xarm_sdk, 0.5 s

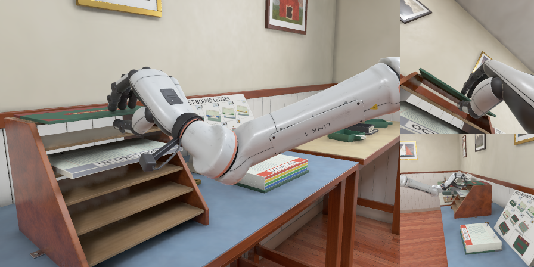R 881 543 289, 97 9 -24, 24 2 97, 17, tips 21 30 177, 30 67 172, 6 69 170, -16 68 166, -39 81 155. Base. Camera 241 855 351, 74 -64 -18, -66 -75 -2
arm.set_servo_cartesian([880.9, 543.2, 288.9, 103.8, 0.0, 95.4])
arm.set_gripper_position(105)
arm.move_thumb(21.4, 29.8, 176.9)
arm.move_index(29.7, 67.3, 172.3)
arm.move_middle(6.2, 68.6, 170.3)
arm.move_ring(-16.5, 67.7, 165.9)
arm.move_little(-39.2, 80.6, 154.8)
base.move(0.0, 0.0, 0.0)

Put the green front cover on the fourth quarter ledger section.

arm.set_servo_cartesian([883.8, 543.3, 287.8, 103.6, -0.1, 95.5])
arm.set_gripper_position(35)
arm.move_thumb(20.4, 43.8, 176.9)
arm.move_index(28.7, 63.3, 169.3)
arm.move_middle(7.2, 61.6, 164.3)
arm.move_ring(-16.3, 68.1, 165.8)
arm.move_little(-39.3, 81.2, 154.9)
base.move(0.1, 0.0, 0.0)
